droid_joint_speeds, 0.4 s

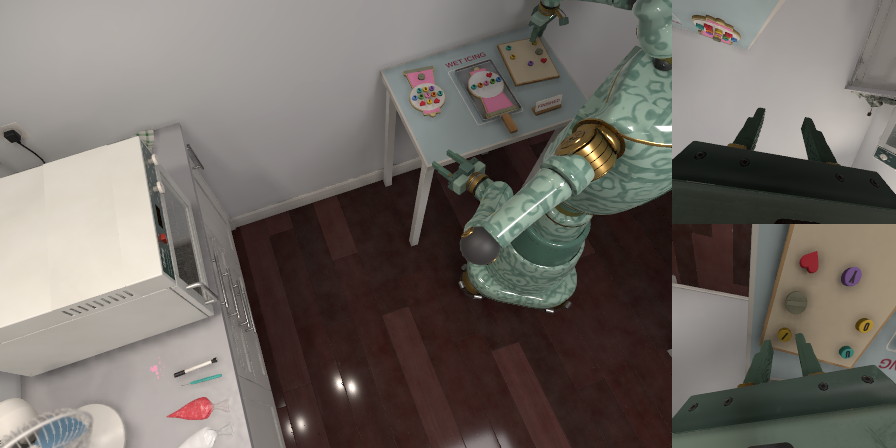R joints 50 54 -62 65 97 -86 38, 474 -469 45, 1 1 -100, 9 100 1, 32. L joints 34 74 -96 132 97 79 -85, 365 278 171, 97 -13 -19, 13 99 0, 52. Torso joints 453. Base. Camera 0 1020 1428, 34 -26 -91, -73 -68 -8

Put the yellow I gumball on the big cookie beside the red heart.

[-0.03, -0.06, -0.01, -0.08, -0.05, 0.05, -0.06, 0.70, 0.00, 0.00, 0.00, 0.00, 0.00, 0.00, 0.00, 0.53, 0.000, 0.000, 0.000, 0.000]
